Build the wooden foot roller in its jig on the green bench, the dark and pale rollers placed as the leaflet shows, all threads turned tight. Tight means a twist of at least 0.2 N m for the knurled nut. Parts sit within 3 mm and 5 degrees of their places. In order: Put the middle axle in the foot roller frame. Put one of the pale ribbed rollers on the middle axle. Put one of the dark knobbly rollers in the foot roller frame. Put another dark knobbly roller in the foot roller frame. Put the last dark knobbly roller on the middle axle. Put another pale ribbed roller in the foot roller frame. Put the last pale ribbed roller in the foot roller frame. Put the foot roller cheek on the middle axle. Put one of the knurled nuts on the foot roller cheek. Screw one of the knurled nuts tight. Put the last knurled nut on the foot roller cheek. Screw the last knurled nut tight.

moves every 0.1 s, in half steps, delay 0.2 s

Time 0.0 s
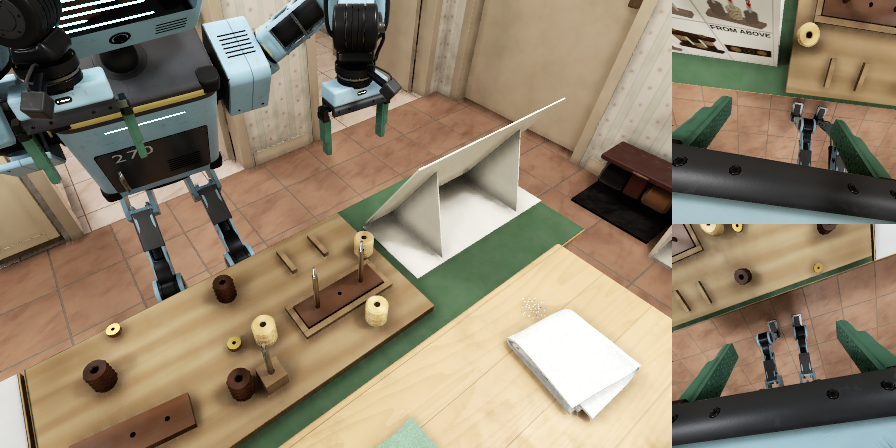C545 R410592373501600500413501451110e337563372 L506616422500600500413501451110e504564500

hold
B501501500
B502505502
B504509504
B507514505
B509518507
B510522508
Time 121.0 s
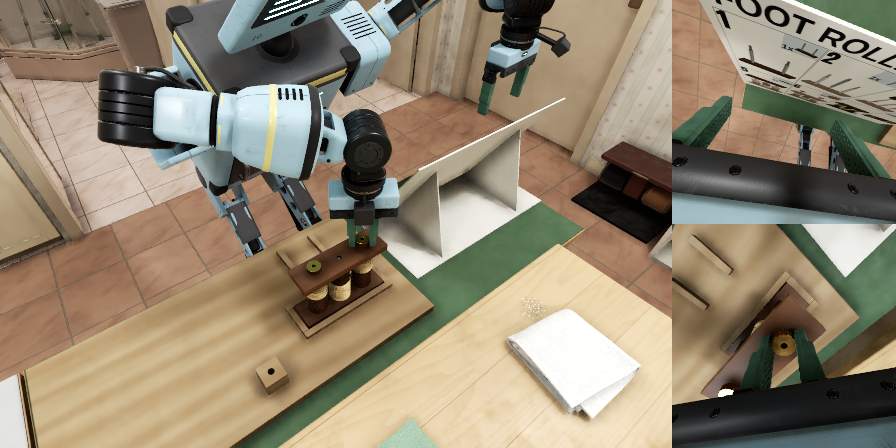C545 R507640377501600501600499492025e431569374 L587616457500600501422501437110e572564533

R500500500500604502500
R500500500500600502500
R500500500500564502500
R500500500500524502500
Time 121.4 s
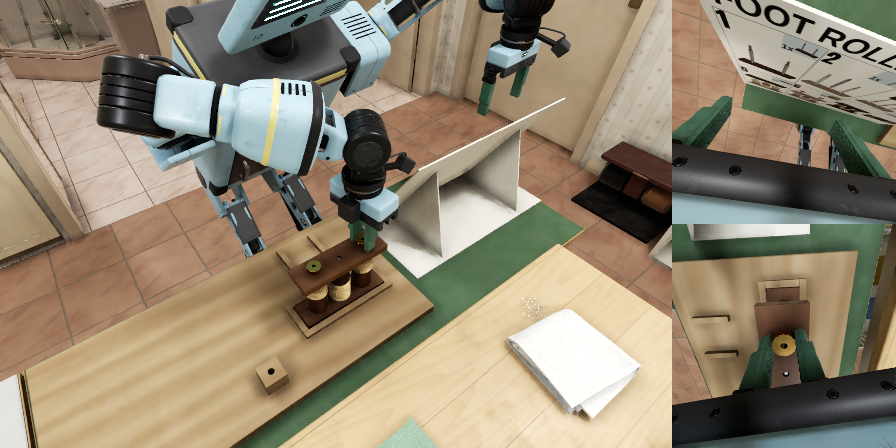C545 R508640377501600500564500423025e432566377 L587616457500600501422501437110e572564533

hold
hold
R500500500502500500512
hold
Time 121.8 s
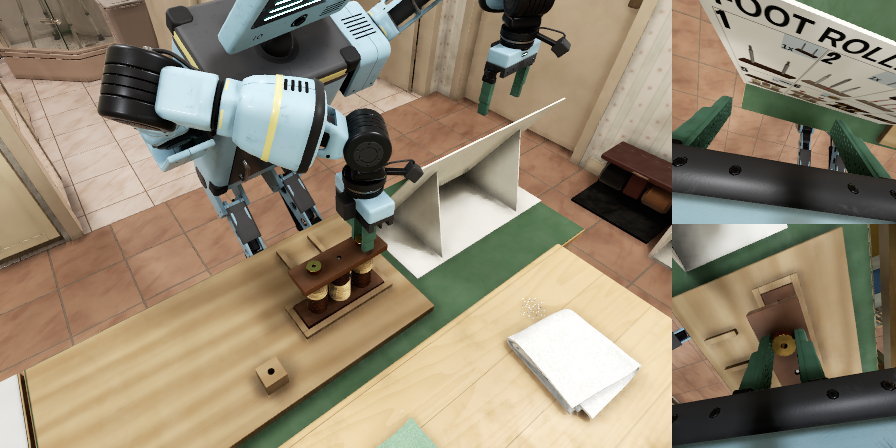C545 R508640377501600500548500412025e433564379 L587616457500600501422501437110e572564533

hold
hold
R500500500500494500500
R500502502500460500500e492532475
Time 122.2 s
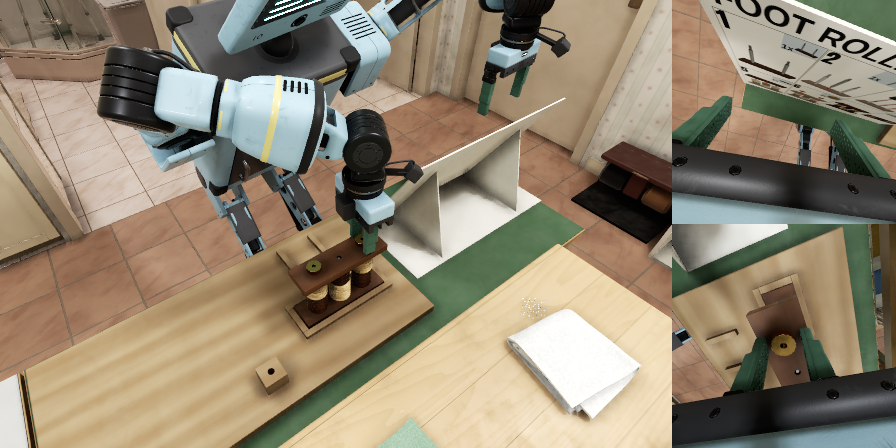C545 R507640377501600501548500412037e432564378 L587616457500600501422501437110e572564533

R500502500500422500500e488568451
R500500496500404498500
R500500498500400498500
R500500502498398500500
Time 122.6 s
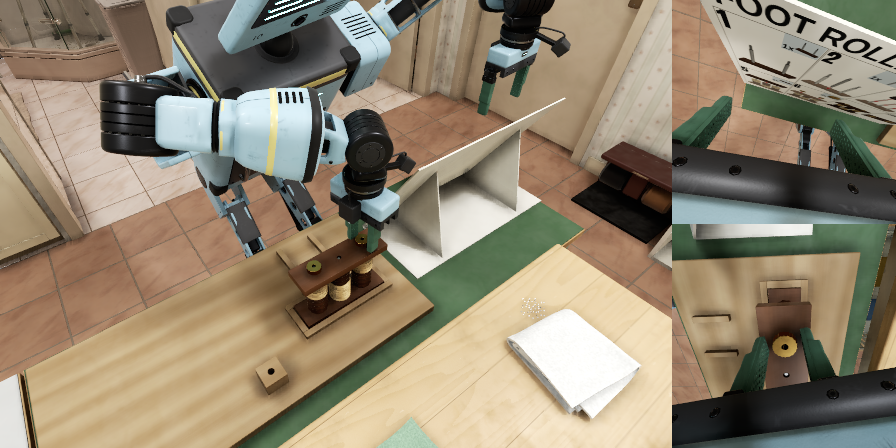C545 R508640377501600501578500438037e431571373 L587616457500600501422501437110e572564533

R500500502500398500500
R500500500500398500500
R500500498500398498500
R500500500500398498500
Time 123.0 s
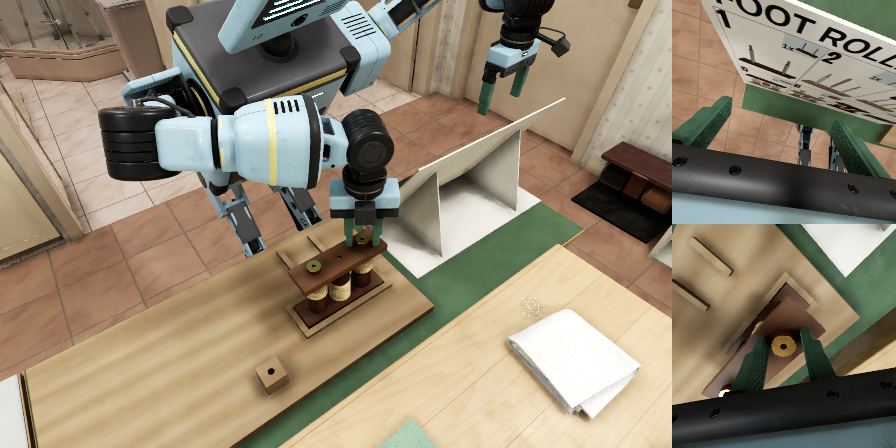C545 R508640377500600501599499510037e431578369 L587616457500600500422501437110e572564533

R498500500500398500500
R500500500500398500500e502512496
R500500500500398500500
R500500500500398500500
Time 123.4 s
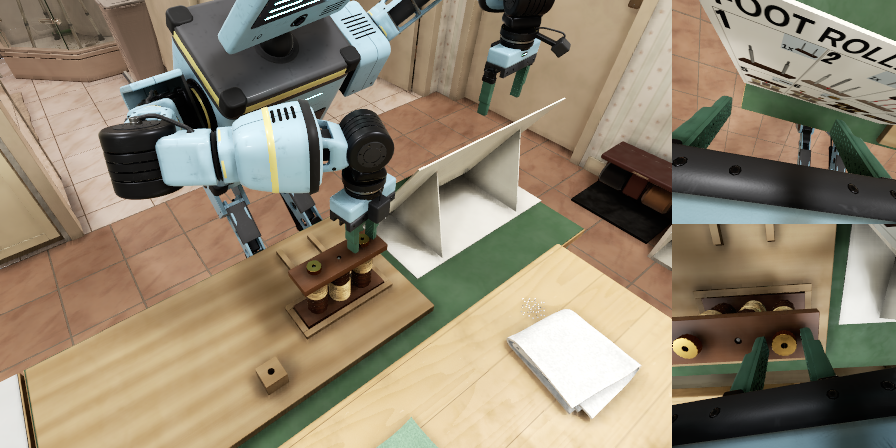C545 R507640377500600501564499577037e430583367 L587616457500600501422501437110e572564533

R500500500500400500500
R500500500500398498500
R500500500500398498500e498504498
R500502500500398500500
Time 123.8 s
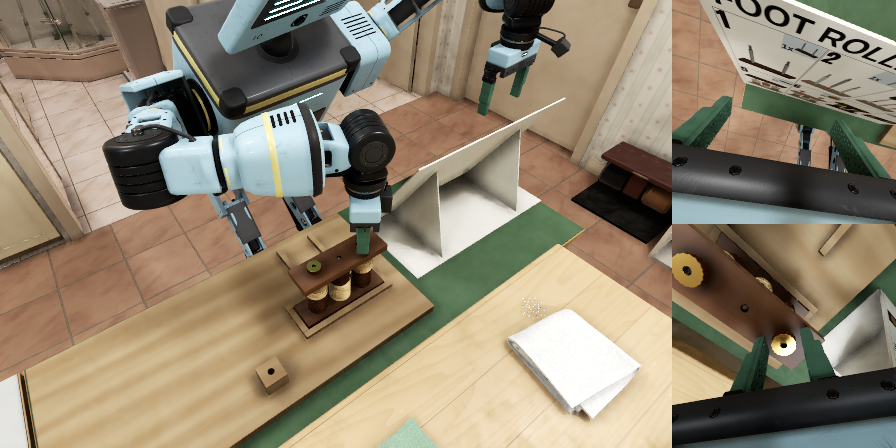C545 R507640377500600501492499600037e431586366 L587616457500600501422501437110e572564533

R500500500500398500500e502502500
R500500500500400500500
R500498500500398500500
R500500500500398500500
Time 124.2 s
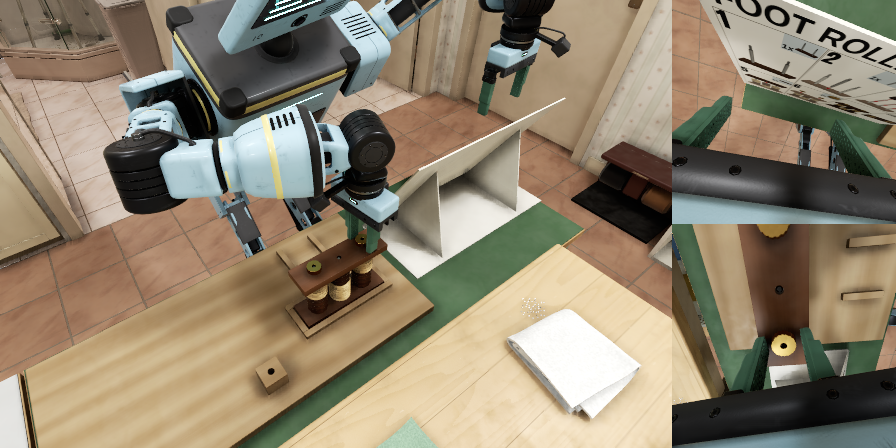C545 R507640377500600501424500565037e431588366 L587616457500600500422501437110e572564533

R500500498500398500500e504510498
R500500498500398500500
R500500500500404500500
R500502502500438500500
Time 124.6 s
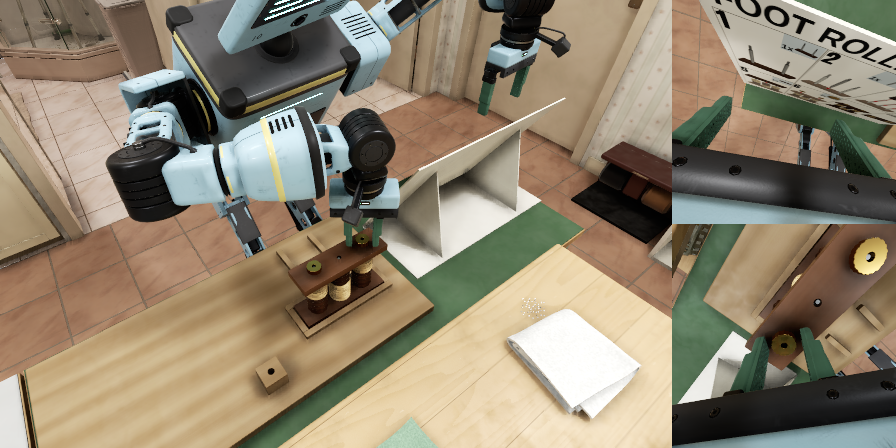C545 R507640377500600500400500493037e431590365 L587616457500600501422501437110e572564533

R500500500500476500500
hold
R500500500500500500464
hold
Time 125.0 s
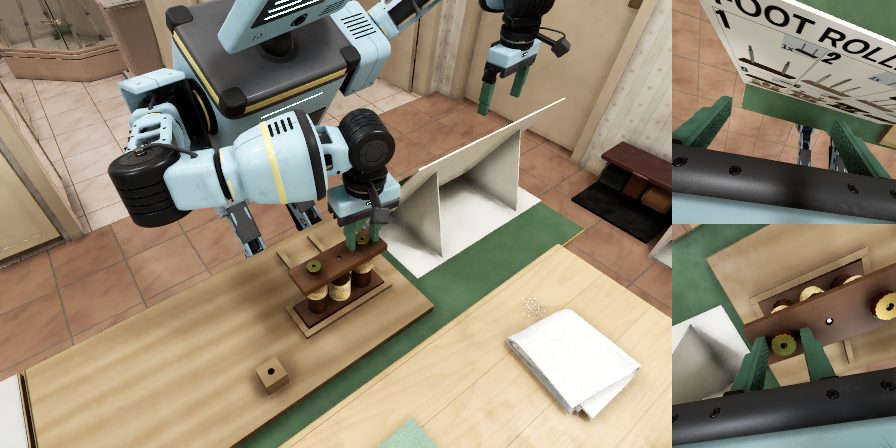C545 R507640377500600500410500457037e431592364 L587616457500600501422501437110e572564533

hold
hold
R500500500500506500500
R500500500500542500500
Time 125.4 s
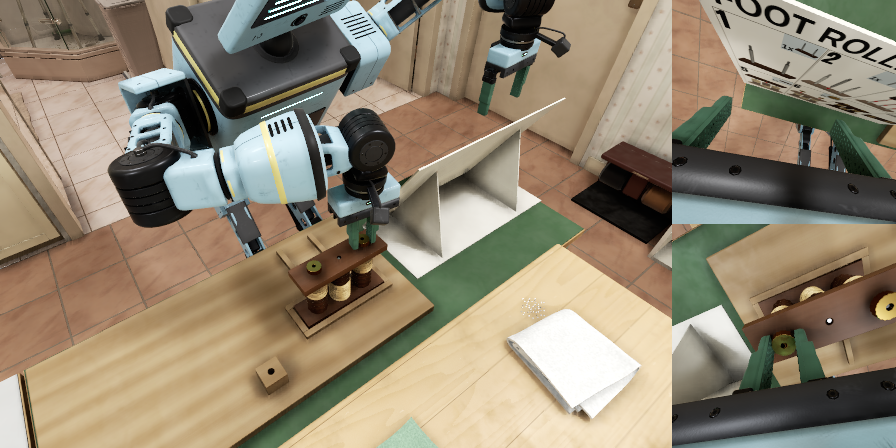C545 R507640377500600500410500457024e431592364 L587616457500600501422501437110e572564533

R500500500500582500500e500484504
R500500500500602500500
R500500500500606500500
R500500500500606500500
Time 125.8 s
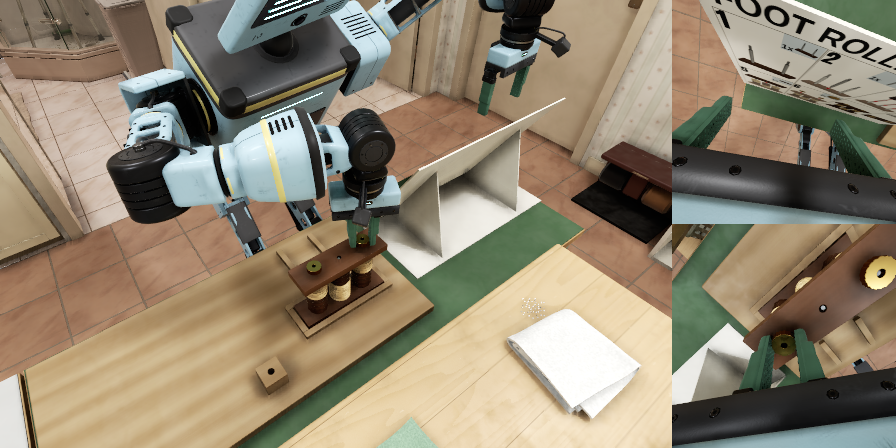C545 R507640377500600500400500497024e431591365 L587616457500600501422501437110e572564533

R500500500500606500500e496484504
R500500500500606500500
R500500500500606502500
R500500500502606500500
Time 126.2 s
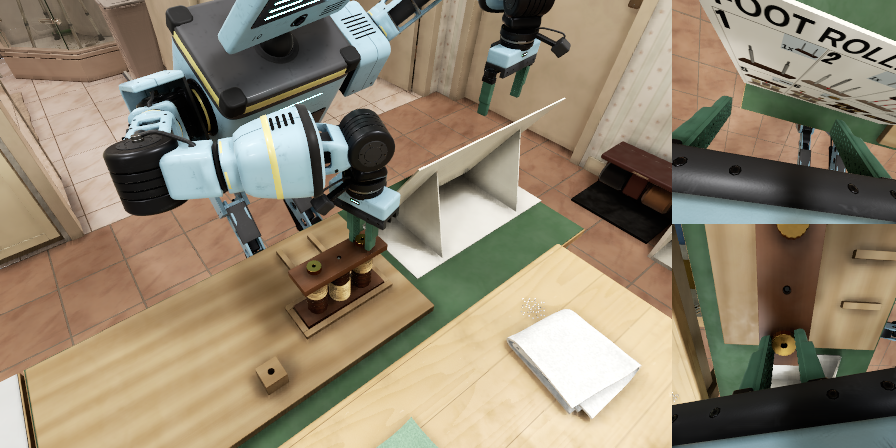C545 R507640377500600500429500570024e431588365 L587616457500600501422501437110e572564533

R500500500500606500500e499480506
R500500500500606502500
R500500500500606502500
R500500500500606500500
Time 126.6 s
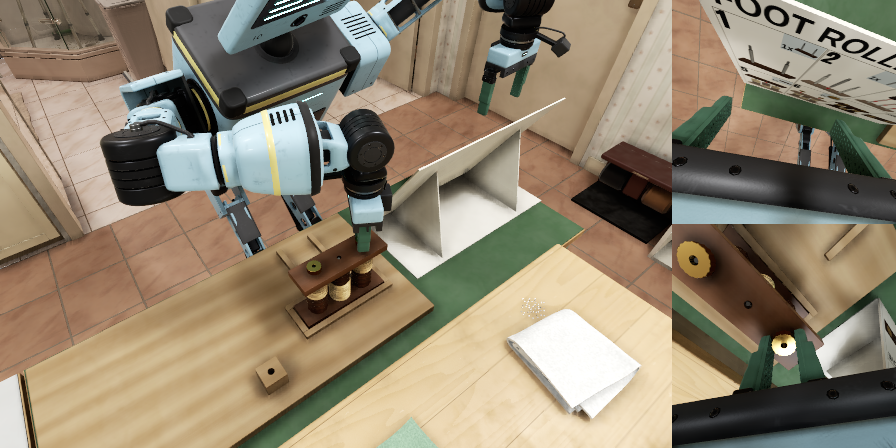C545 R507640377500600501501499600024e430585366 L587616457500600500422501437110e572564533

R500500500500606500500e499480508
R500500500500606500500
R500500500500606500500
R500500500502606500500e501478510
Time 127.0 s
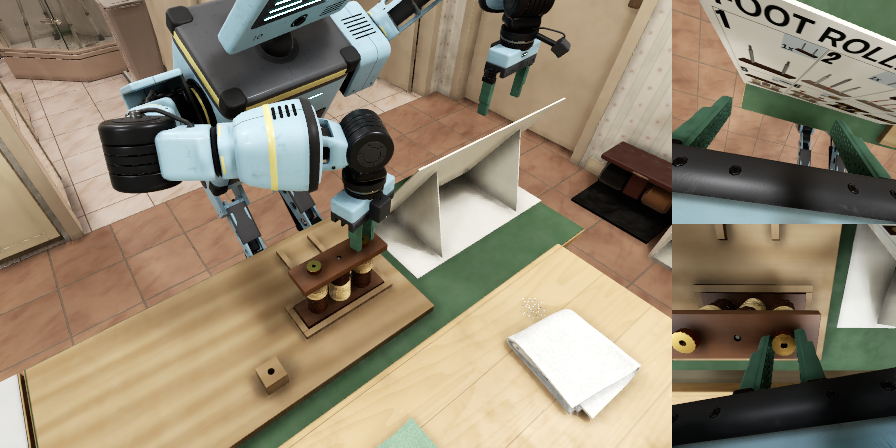C545 R507640377501600501573499568024e430581368 L587616457500600501422501437110e572564533

R500500500502606500500
R500500500500606502500
R500500500500606502500
R500500500500606500500
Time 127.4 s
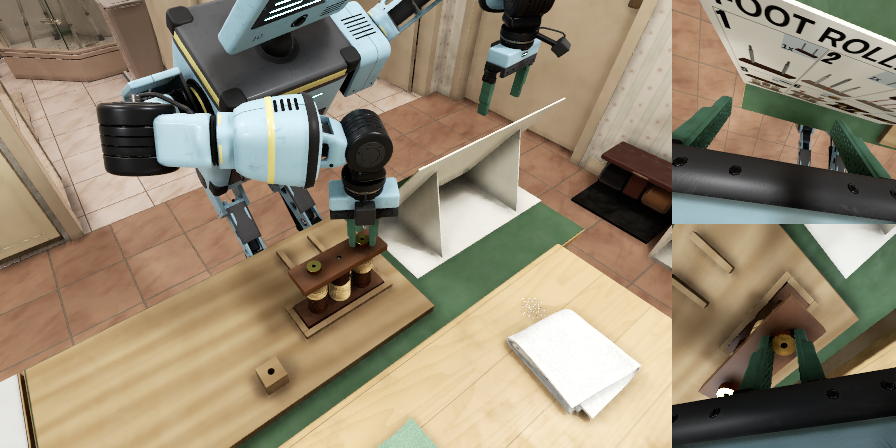C545 R507640377501600501600499494024e430577370 L587616457500600500422501437110e572564533

R500500500500606500500e503472516
R500500500500606502500
R500500500500600502500
R500500500500566500500
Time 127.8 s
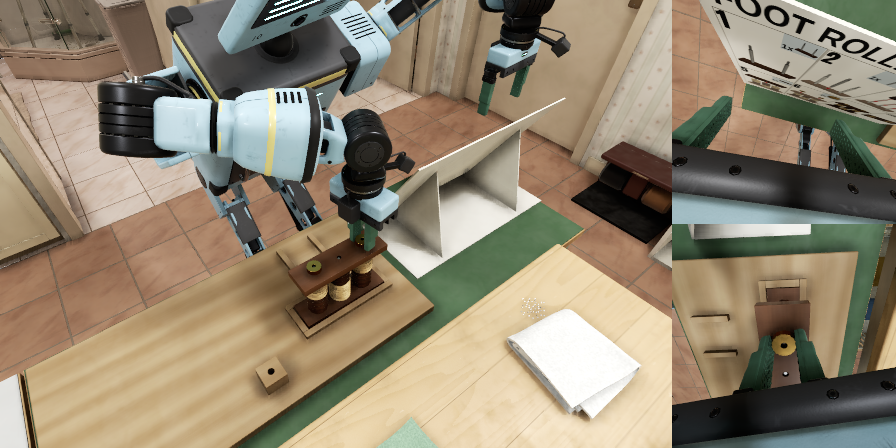C545 R507640377501600500565500424024e431572373 L587616457500600501422501437110e572564533

hold
R500500500502504500500
hold
R500500500500500500512
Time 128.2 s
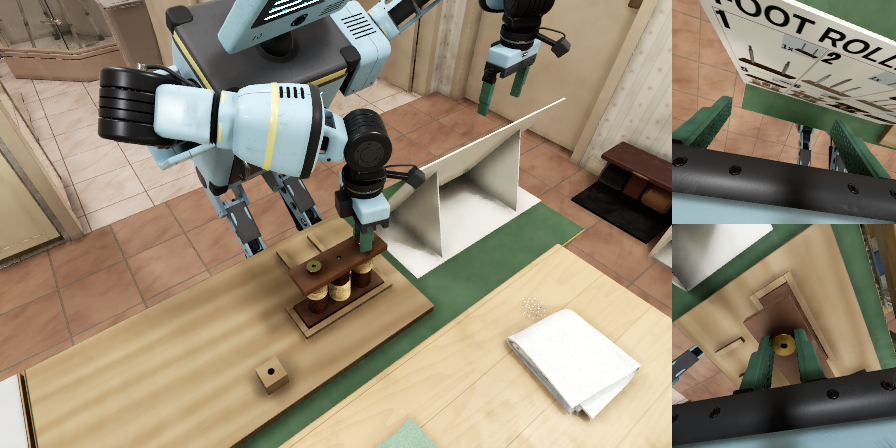C545 R507640377501600500531500405024e431568375 L587616457500600501422501437110e572564533

hold
hold
hold
R500500500500496500500
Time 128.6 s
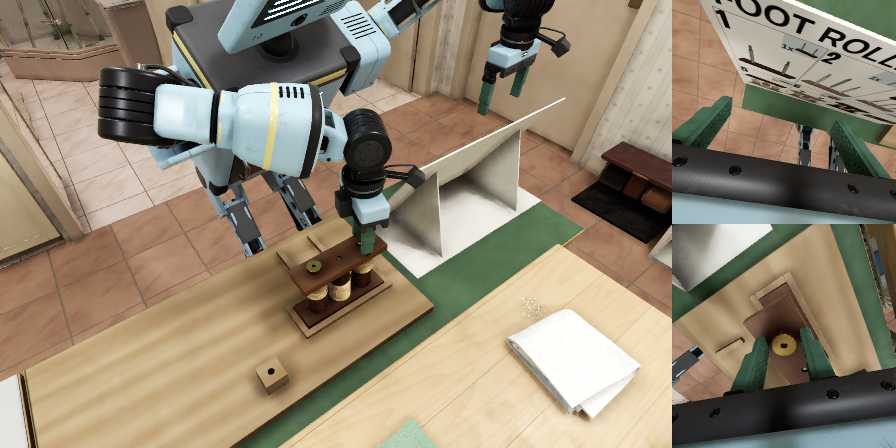C545 R508640377501600500530500405036e431568375 L587616457500600501422501437110e572564533

R500500500500460500500
R500500500500416500500
R500500500500396500500
R500500500500394500500e499522488
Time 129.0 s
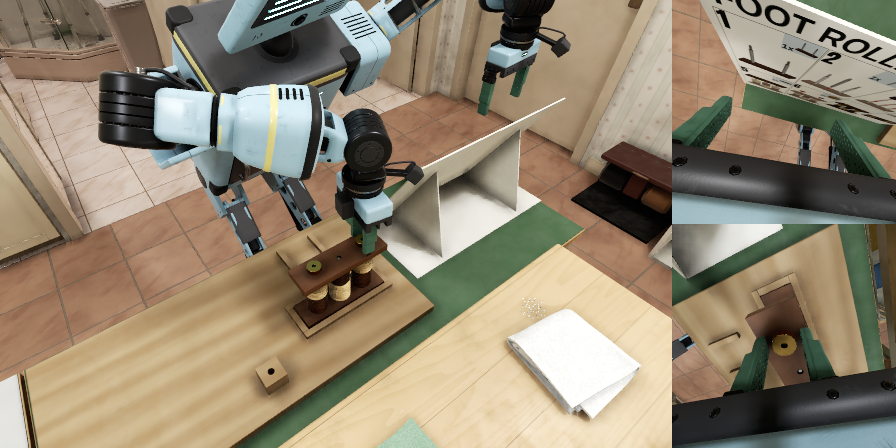C545 R508640377501600500550500413036e431569374 L587616457500600500422501437110e572564533

R500500500500394500500
R500500500500392500500
R500500500500392500500
R500500500500394500500e497518490
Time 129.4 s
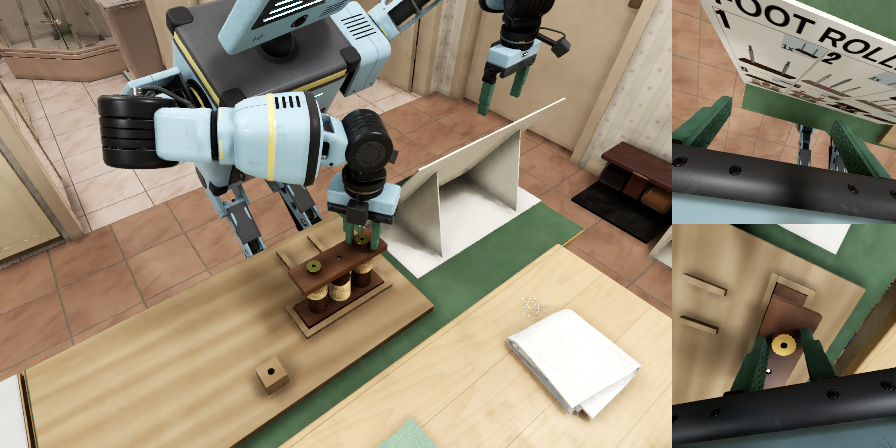C545 R508640377501600501597499477036e430575371 L587616457500600500422501437110e572564533

R500500500500394498500
R500500500500392498500
R500502500500394500500e501516494
R500502500500394500500
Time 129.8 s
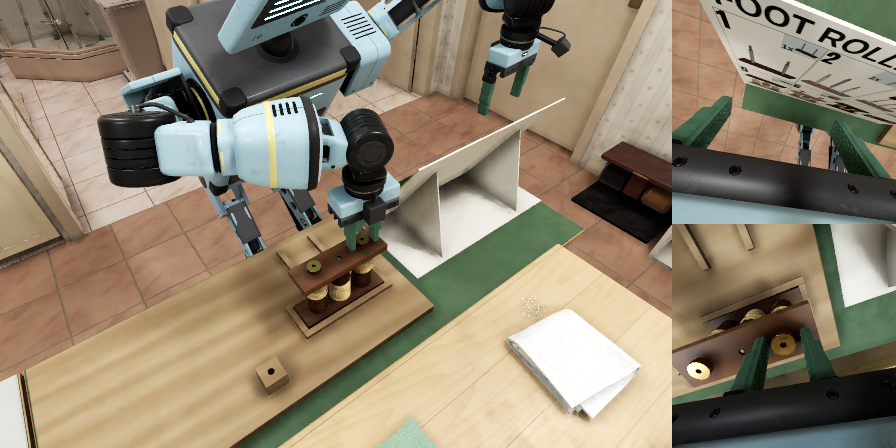C545 R508640377501600501583499555036e430579369 L587616457500600501422501437110e572564533

R500500500500392500500
R500500500500392500500
R500500500500394500500e500512496
R500500500500394500500
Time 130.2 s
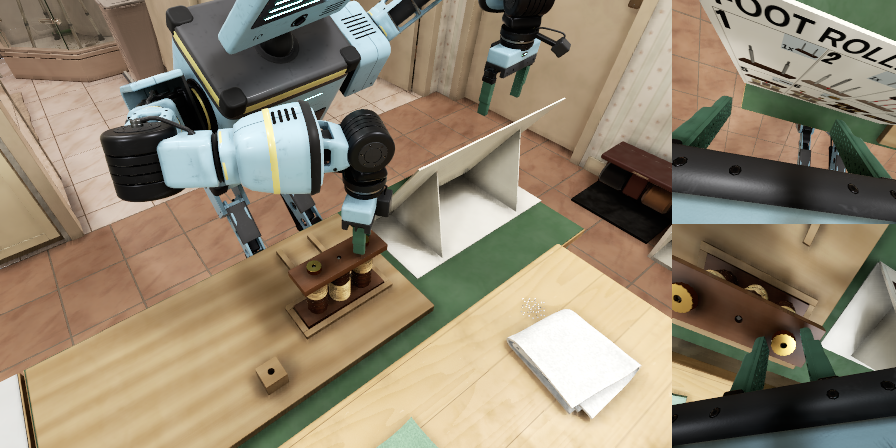C545 R507640377500600501517499599036e431584367 L587616457500600501422501437110e572564533

R500498500500392498500
R500500498500392500500
R500502500500394500500e502514496
R500500500500394500500
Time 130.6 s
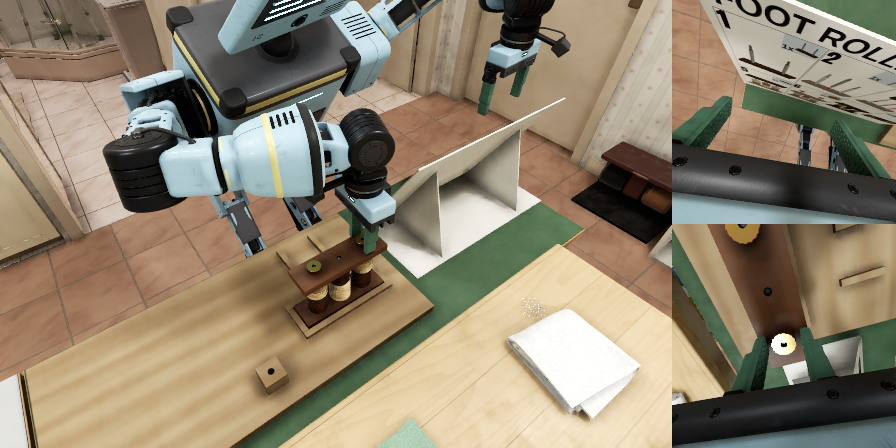C545 R507640377500600501440500580036e431587366 L587616457500600501422501437110e572564533

R500500500502394500500
R500500500502392500500e500508498
R500500500500392500500
R500500500500398500500
